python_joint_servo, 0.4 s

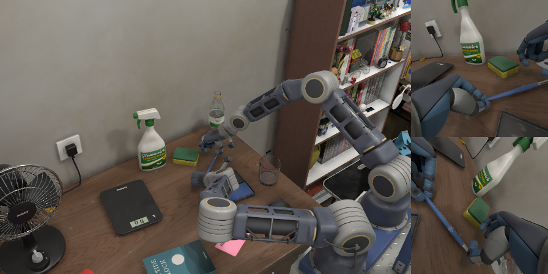R joints 8 57 24 83 -24 9 -5, 843 -8 46, 0 0 -100, 89 46 0, 17, tips 14 19 91, 14 60 91, 5 36 62, -8 34 55. L joints 51 81 65 114 28 -46 -37, 780 105 23, 32 -53 -79, -85 -52 0, 0, tips 12 -31 104, 14 -43 105, 5 -38 53, -8 -36 47. Torso joints 458. Camera -73 1008 1263, 52 -56 -64, -72 -69 2
right.servo_j([0.139, 0.996, 0.420, 1.455, -0.422, 0.149, -0.086])
right.gripper.move(0.017)
right.move_thumb(0.014, 0.019, 0.091)
right.move_index(0.014, 0.060, 0.091)
right.move_middle(0.005, 0.036, 0.062)
right.move_ring(-0.008, 0.034, 0.055)
left.servo_j([0.883, 1.420, 1.137, 1.982, 0.492, -0.805, -0.644])
left.gripper.move(0.000)
left.move_thumb(0.012, -0.031, 0.104)
left.move_index(0.014, -0.043, 0.105)
left.move_middle(0.005, -0.038, 0.053)
left.move_ring(-0.008, -0.036, 0.047)
torso.move(0.458)

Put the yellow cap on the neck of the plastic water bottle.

right.servo_j([0.313, 0.855, 0.543, 1.555, -0.409, 0.236, -0.152])
right.move_middle(0.005, 0.037, 0.062)
left.servo_j([0.883, 1.398, 1.144, 1.989, 0.512, -0.803, -0.643])
left.move_thumb(0.015, -0.048, 0.097)
left.move_index(0.017, -0.025, 0.097)
